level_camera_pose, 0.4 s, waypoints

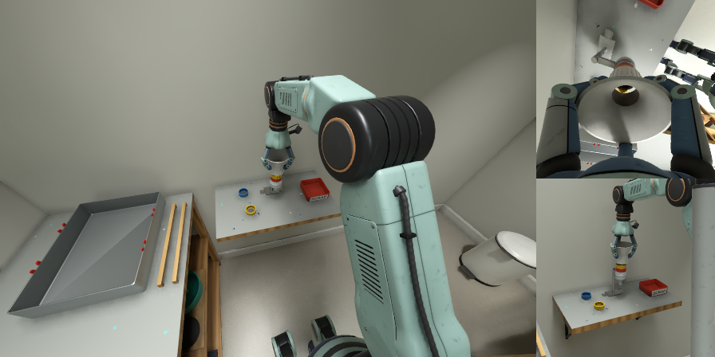R 34 429 535, 0 100 0, 5 0 -100, 51, tips 0 -34 146, 29 17 146, -28 17 146. Camera 658, 0 69 73, 100 0 0
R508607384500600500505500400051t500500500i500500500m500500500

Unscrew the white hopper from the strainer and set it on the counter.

R518604379500600499502499400036t500527488i467480481m533481482
